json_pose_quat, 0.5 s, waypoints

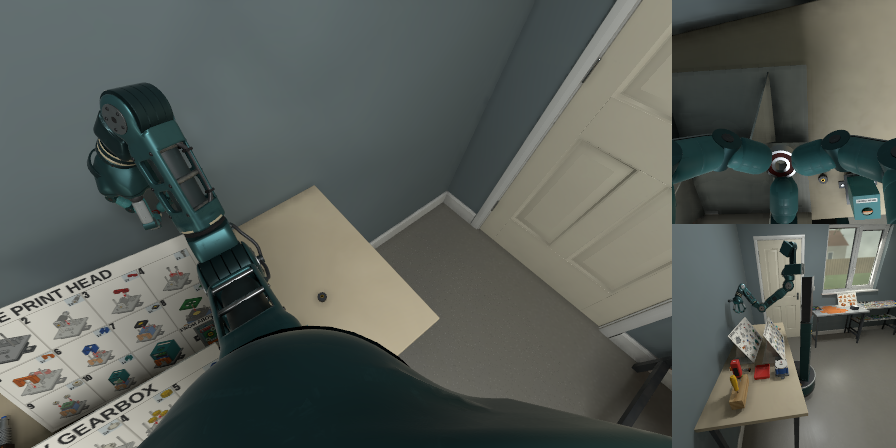R 516 242 315, -2 8 -100, -32 -95 -6, 16, tips 0 -18 136, 13 7 136, -14 8 136. Base. Camera 100 -17 785, 55 -13 -82, -23 -97 0
{"arm": {"position": [0.516, 0.242, 0.315], "rotation": [0.035, -0.986, 0.160, 0.017], "gripper": 0.016, "thumb": [0.000, -0.018, 0.136], "index": [0.013, 0.007, 0.136], "middle": [-0.014, 0.008, 0.136]}, "base": [0.000, 0.000, 0.000]}

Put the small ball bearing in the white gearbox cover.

{"arm": {"position": [0.453, 0.350, 0.319], "rotation": [0.032, -0.996, 0.074, 0.035], "gripper": 0.001, "thumb": [0.000, -0.015, 0.135], "index": [0.009, 0.004, 0.134], "middle": [-0.011, 0.005, 0.134]}}
